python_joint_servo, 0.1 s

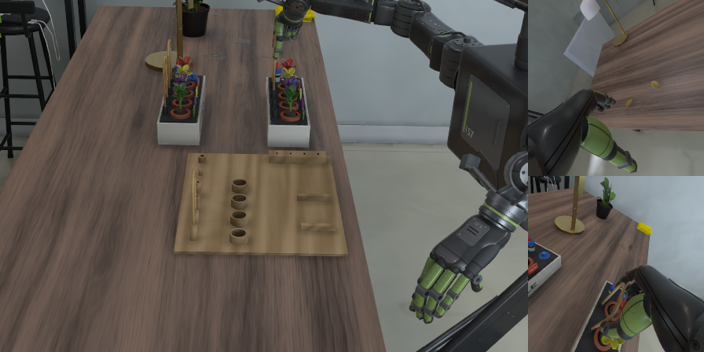R joints 89 95 -84 69 53 -77 83, 311 -802 204, 19 -6 -98, -23 -97 2, 45, tips 15 7 124, 15 89 125, 6 45 63, -10 43 56, -22 42 51. L joints 46 107 -34 128 80 -66 48, 367 421 259, 1 0 -100, -96 -26 -1, 96, tips 15 12 123, 21 -106 124, 4 -106 125, -13 -107 122, -28 -104 102. Torso joints 358. Base. Camera 899 1297 1008, -23 -84 -49, -97 24 3
right.servo_j([1.561, 1.663, -1.472, 1.205, 0.924, -1.335, 1.455])
right.gripper.move(0.045)
right.move_thumb(0.015, 0.007, 0.124)
right.move_index(0.015, 0.089, 0.125)
right.move_middle(0.006, 0.045, 0.063)
right.move_ring(-0.010, 0.043, 0.056)
right.move_little(-0.022, 0.042, 0.051)
left.servo_j([0.804, 1.863, -0.602, 2.233, 1.401, -1.152, 0.836])
left.gripper.move(0.096)
left.move_thumb(0.015, 0.012, 0.123)
left.move_index(0.021, -0.106, 0.124)
left.move_middle(0.004, -0.106, 0.125)
left.move_ring(-0.013, -0.107, 0.122)
left.move_little(-0.028, -0.104, 0.102)
torso.move(0.358)
base.move(0.000, 0.000, 0.000)

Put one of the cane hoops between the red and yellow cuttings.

right.servo_j([1.556, 1.663, -1.478, 1.204, 0.928, -1.327, 1.461])
right.gripper.move(0.030)
right.move_thumb(0.016, 0.018, 0.124)
right.move_index(0.015, 0.079, 0.125)
right.move_ring(-0.010, 0.042, 0.056)
right.move_little(-0.021, 0.042, 0.051)
